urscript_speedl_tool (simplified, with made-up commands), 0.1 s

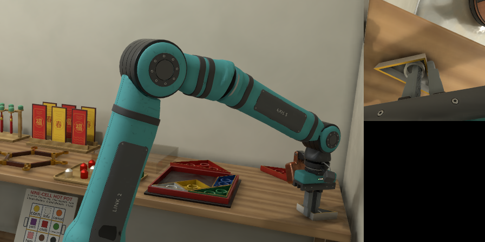R 402 449 1152, 0 100 0, -95 0 -32, 13. Camera 468, 1 18 98, 100 -7 0

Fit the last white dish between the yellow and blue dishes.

speedl(in_tool([0.000, 0.004, -0.044, 0.00, 0.00, 0.00]), a=5)
rq_move(232)
